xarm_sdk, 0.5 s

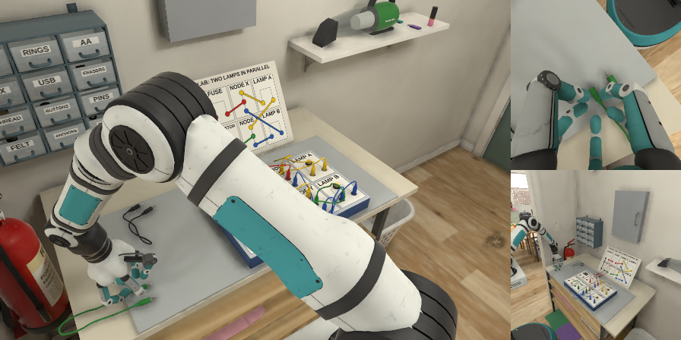R 548 223 41, -3 -30 -95, 9 95 -30, 36, tips 0 -26 132, 21 -7 142, 15 21 132, -15 21 132, -20 -7 143. Base. Camera -35 255 811, 66 -41 -63, -52 -85 1
arm.set_servo_cartesian([548.3, 223.2, 41.3, -162.7, -0.1, 174.4])
arm.set_gripper_position(192)
arm.move_thumb(0.0, -26.0, 132.2)
arm.move_index(20.6, -6.7, 142.3)
arm.move_middle(15.0, 20.9, 132.4)
arm.move_ring(-15.4, 20.8, 132.3)
arm.move_little(-20.4, -7.0, 142.9)
base.move(0.0, 0.0, 0.0)

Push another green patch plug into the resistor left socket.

arm.set_servo_cartesian([548.0, 223.0, 24.9, -162.7, -0.1, 174.4])
arm.set_gripper_position(191)
arm.move_thumb(0.0, -25.5, 132.7)
arm.move_index(17.5, -5.5, 141.2)
arm.move_middle(15.1, 21.0, 132.3)
arm.move_ring(-15.0, 20.6, 132.7)
arm.move_little(-16.4, -5.7, 141.4)
base.move(-0.1, 0.0, 0.0)
